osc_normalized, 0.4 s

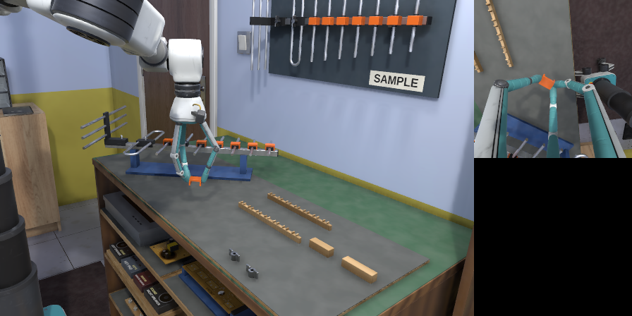R 404 -341 101, 0 0 -100, -75 66 0, 17, tips 0 -34 201, 5 3 199, -5 3 199. Base. Camera -57 -1120 453, 58 75 -32, 79 -61 2

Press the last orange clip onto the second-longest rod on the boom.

[0.241, 0.503, 0.140, 0.000, -0.001, -0.021, 0.81, 0.000, 0.000, 0.000, 0.000, 0.000, 0.000, 0.000, 0.000, 0.000, 0.000, 0.000, 0.000]
